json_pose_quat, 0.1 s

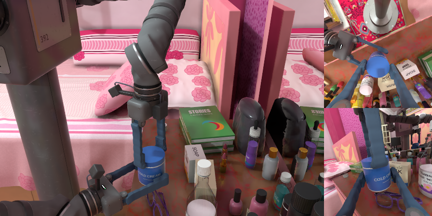R 410 -147 100, 65 76 1, 76 -65 0, 79. L 408 -149 159, 0 0 -100, 41 91 0, 70. Camera 566 -723 598, -19 87 -46, 98 21 -1
{"right": {"position": [0.410, -0.147, 0.100], "rotation": [0.294, -0.641, -0.295, -0.645], "gripper": 0.079}, "left": {"position": [0.408, -0.149, 0.159], "rotation": [0.002, 0.212, 0.977, -0.001], "gripper": 0.070}}

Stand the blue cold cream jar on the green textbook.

{"right": {"position": [0.410, -0.147, 0.101], "rotation": [0.299, -0.642, -0.299, -0.640], "gripper": 0.108}, "left": {"position": [0.408, -0.149, 0.160], "rotation": [0.003, 0.215, 0.977, -0.001], "gripper": 0.060}}
